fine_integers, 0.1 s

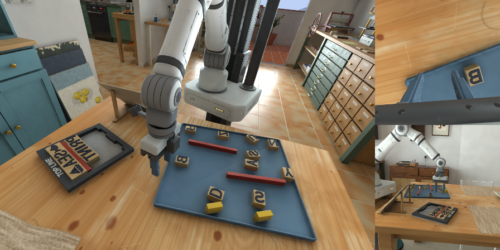R 615 154 67, 1 0 -100, -99 -14 0, 50. Base. Camera 865 386 460, -68 -43 -59, -58 81 8
61491,15352,6709,-23716,20599,-110,4970,0,0,0

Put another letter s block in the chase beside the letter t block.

59322,20545,6811,-24118,20026,-20,4970,-1,0,1
